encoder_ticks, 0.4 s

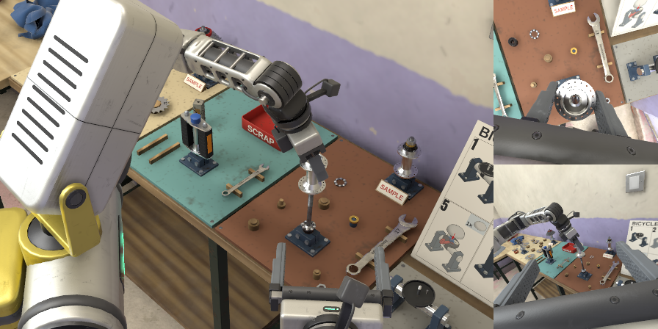R joints 38 43 -6 129 -73 60 -17, 373 -92 391, 25 97 -8, 97 -24 3, 110. L joints 99 66 -88 118 -101 86 60, 454 281 208, 37 5 -93, 14 -99 0, 51. Torso joints 398. Base. Camera 188 -624 1035, 11 74 -66, 99 -16 -1
2478,2539,1981,3516,1212,2734,1852,110,3170,2796,1046,3389,897,3029,2735,51,398,0,0,2048

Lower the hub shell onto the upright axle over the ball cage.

2478,2540,1982,3516,1212,2734,1852,110,3155,2797,1040,3392,882,3015,2740,43,398,0,0,2048
